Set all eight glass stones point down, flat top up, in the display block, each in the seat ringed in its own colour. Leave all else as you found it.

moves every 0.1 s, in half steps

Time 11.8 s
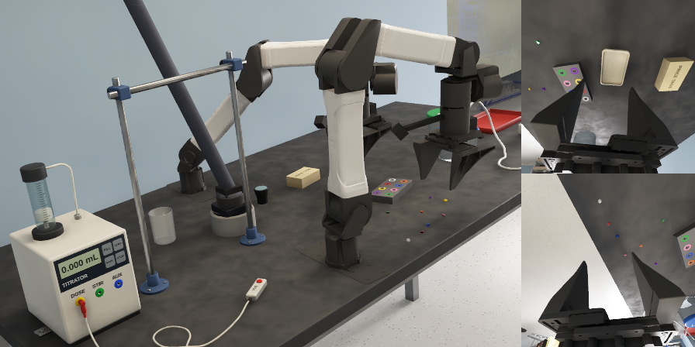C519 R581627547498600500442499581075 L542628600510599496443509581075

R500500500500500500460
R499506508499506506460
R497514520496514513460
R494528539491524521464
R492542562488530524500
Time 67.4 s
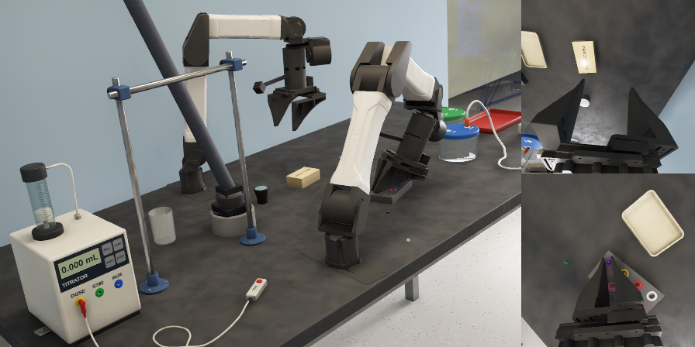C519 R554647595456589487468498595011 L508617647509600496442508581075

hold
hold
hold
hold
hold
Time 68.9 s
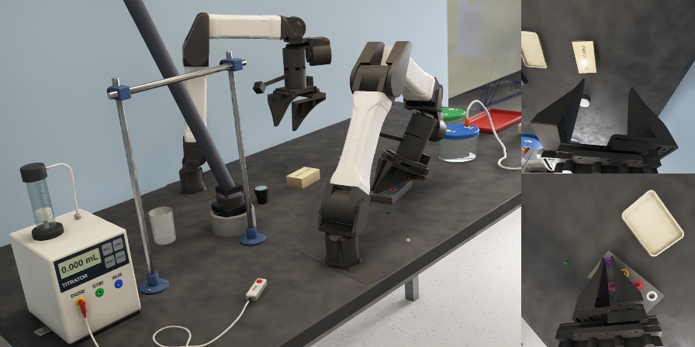C519 R554647595456589487468498595011 L508617647509600496442508581075

hold
hold
hold
hold
hold
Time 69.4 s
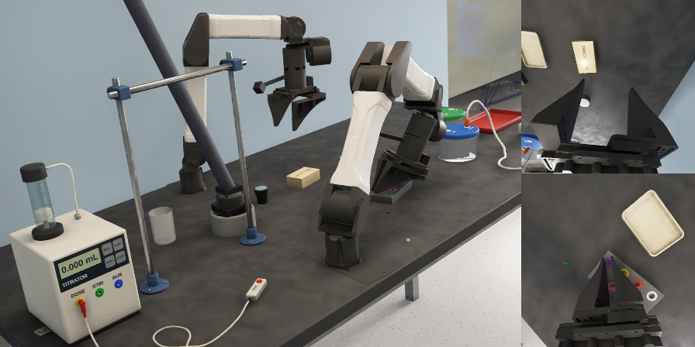C519 R554647595456589487468498595011 L508617647509600496442508581075

hold
hold
hold
hold
hold
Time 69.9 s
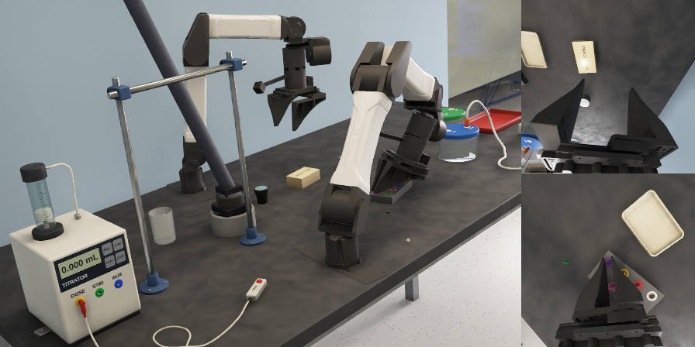C519 R554647595456589487468498595011 L508617647509600496442508581075

hold
hold
hold
hold
hold
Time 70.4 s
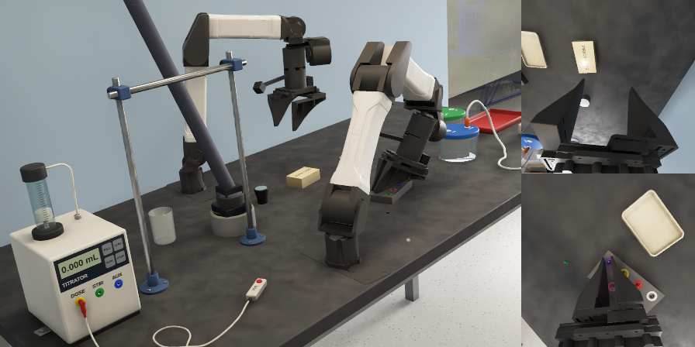C519 R554647595456589487468498595011 L508617647509600496442508581075

hold
hold
hold
hold
hold
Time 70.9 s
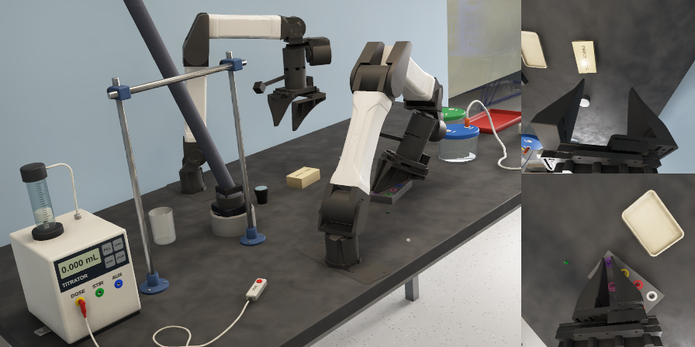C519 R554647595456589487468498595011 L508617647509600496442508581075

hold
R500496498500496498503
R500486498503492496500
R503478494507480493500
R505474493514464490500
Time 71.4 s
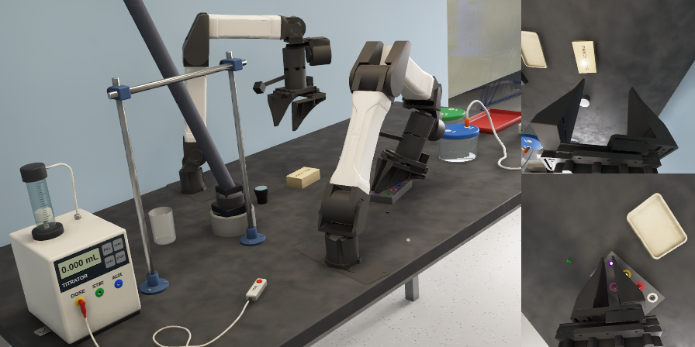C519 R554646593458589484460498592014 L508617647509600496442508581075

R508474487516448486500
R510478477517438485500
R510482465514434486500
R509486455510432487500
R510494449506432489500
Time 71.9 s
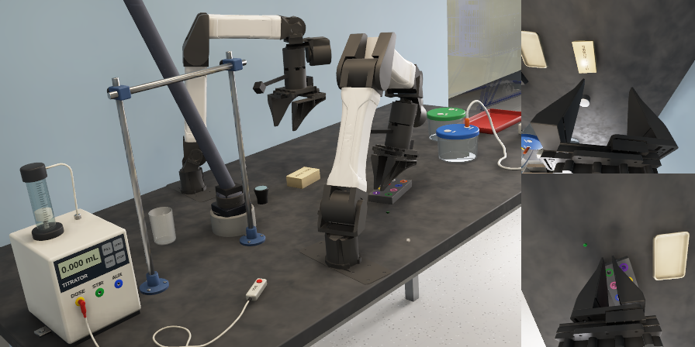C519 R556642586478595477419496559014 L508617647509600496442508581075

R512502451504432490500
R511506455501434492500
R510510461501438494500
R509516469501456494500
R506522475501472496500
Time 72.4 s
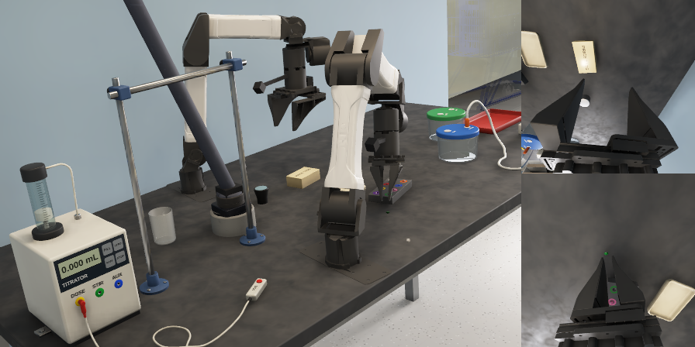C519 R559645576495595470401500516014 L508617647509600496442508581075

R505524481498486498500
R506524487498494500500
R503514494
R501510496
R501506494498500502500
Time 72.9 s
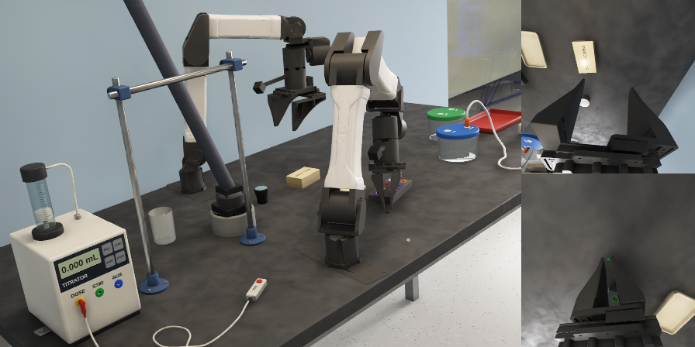C519 R559649574496595469401500513014 L508617647509600496442508581075

hold
hold
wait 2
R500508498499496504500
R498514498501494504500
R497518495501496504500
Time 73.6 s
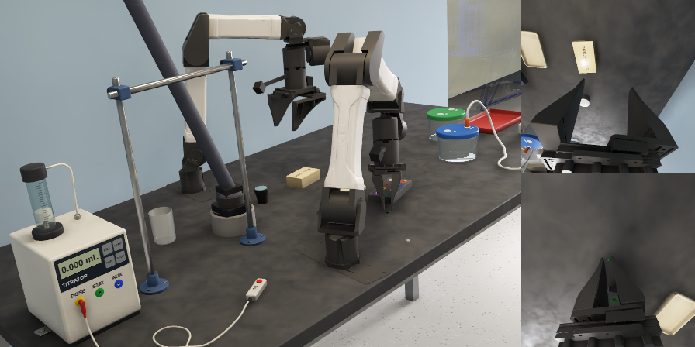C519 R559650574496595470401499511014 L508617647509600496442508581075

R495518493499498504500
hold
R498510498
R500510498
hold
R498510498
hold
R500506498
R502502500
R502502500498500500500
hold
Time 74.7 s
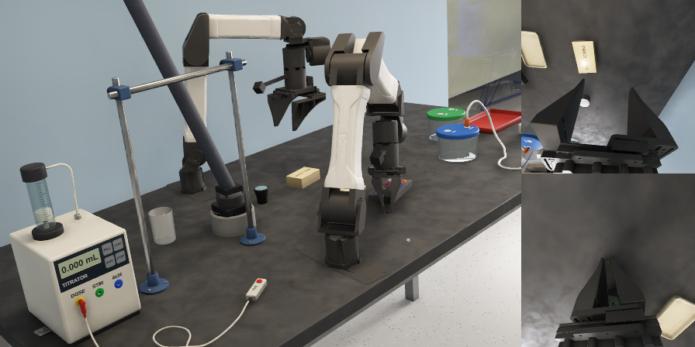C519 R559651574496595470401498510014 L508617647509600496442508581075

R502502500
hold
hold
R502502500500500500494
hold
R500502500500500500497
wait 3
R500490500502502500500
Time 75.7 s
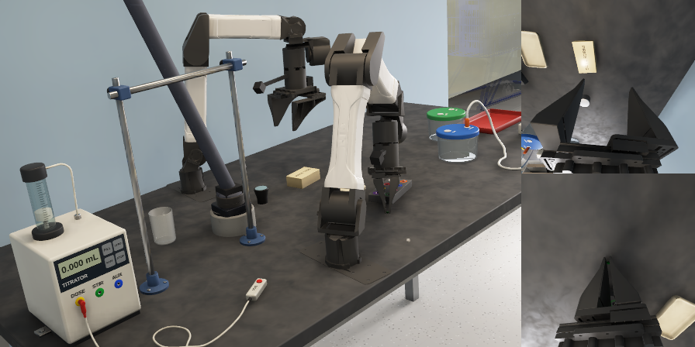C519 R559651574495595470401498510007 L508617647509600496442508581075

R502478502509506497500
R503466517524512492500
R507460534539518486500
R512468553547522485500
R514480565547522487500
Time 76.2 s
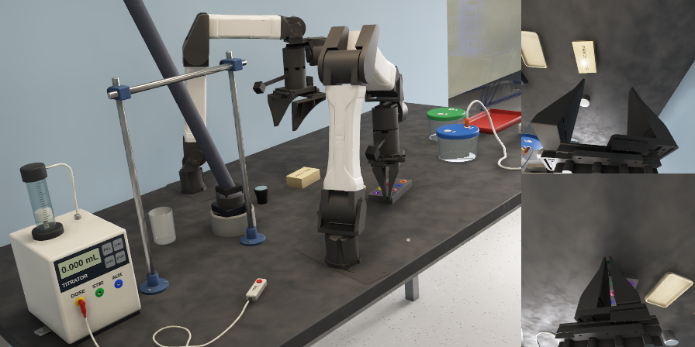C519 R560645580501600492402502520007 L508617647509600496442508581075

R510494564540518490500
R505500556530512493500
R504506539
R504510527
hold
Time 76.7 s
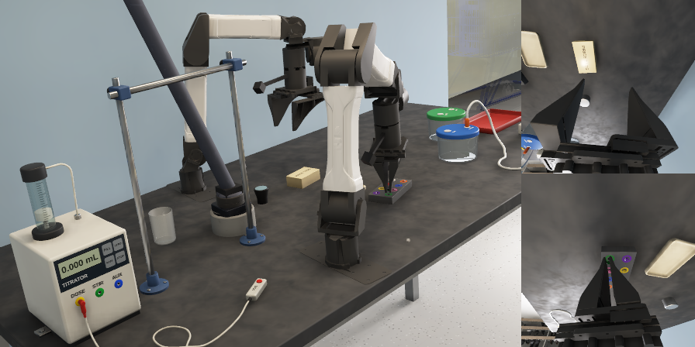C519 R563645591507599511404503529007 L508617647509600496442508581075

hold
R498502510
hold
hold
hold
R497508504502502502500
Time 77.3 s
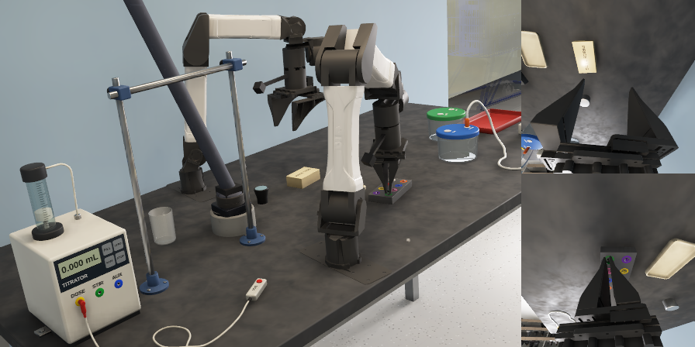C519 R563646591506599511404503529007 L508617647509600496442508581075

R496514501
R494516499
R495516495497500504500
hold
hold
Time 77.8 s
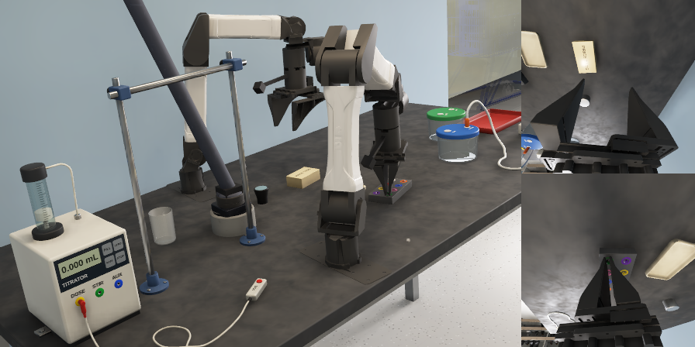C519 R563647592506599512404502529007 L508617647509600496442508581075

R494510497497500504504
hold
hold
hold
hold
